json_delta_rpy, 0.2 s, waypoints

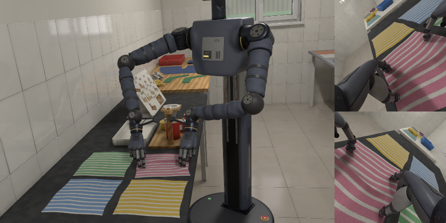R 510 -174 16, -6 6 -100, 80 60 -1, 91, tips 15 -6 124, 24 99 126, 6 102 125, -9 40 66, -21 39 60. L 406 -2 17, 3 -9 -100, -91 -42 1, 71, tips 15 -5 124, 23 -89 125, 6 -91 126, -10 -40 66, -22 -39 59. Base. Camera 1483 842 706, -72 -62 -31, -63 77 -8

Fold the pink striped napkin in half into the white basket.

{"right": {"position": {"x": 1.4, "y": 0.2, "z": -0.7}, "rotation": {"roll": 1.6, "pitch": -1.8, "yaw": -0.1}, "grip": 0.96, "thumb": {"thumb_x": 0.1, "thumb_y": 0.1, "thumb_z": 0.0}, "index": {"index_x": -0.7, "index_y": 0.3, "index_z": 0.0}, "middle": {"middle_x": 0.0, "middle_y": 0.6, "middle_z": 1.2}, "little": {"little_x": 0.2, "little_y": 0.1, "little_z": 0.0}}, "left": {"position": {"x": 2.4, "y": 2.1, "z": -1.7}, "rotation": {"roll": 1.0, "pitch": -2.2, "yaw": 0.0}, "grip": 0.78, "thumb": {"thumb_x": 0.0, "thumb_y": 0.2, "thumb_z": 0.0}, "index": {"index_x": 0.0, "index_y": -0.2, "index_z": 0.0}, "middle": {"middle_x": 0.1, "middle_y": -6.9, "middle_z": 0.0}, "ring": {"ring_x": -0.1, "ring_y": 0.0, "ring_z": -0.9}, "little": {"little_x": 0.5, "little_y": 0.0, "little_z": -0.8}}, "base": {"forward": -0.1, "left": 0.0, "turn_left": 0.0}}
